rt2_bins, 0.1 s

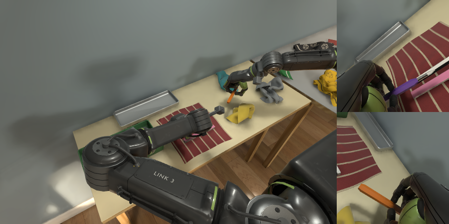R 509 -199 884, 0 1 -100, 89 46 0, 3, tips 18 31 106, 19 55 108, 7 44 65, -10 41 58, -21 41 52. L 449 114 860, -1 0 -100, -100 -1 1, 1, tips 17 -34 107, 18 -57 108, 6 -44 65, -10 -42 57, -22 -41 52. Base. Camera 53 390 1515, 59 -32 -74, -50 -87 -2

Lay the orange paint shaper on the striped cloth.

0 126 128 127 128 128 115 255 128 128 128 128 128 128 128 128 128 128 128 128 128 128 128 131 118 128 128 128 128 255 128 128 128 128 128 128 128 128 128 128 128 128 128 128 128 128 128 128
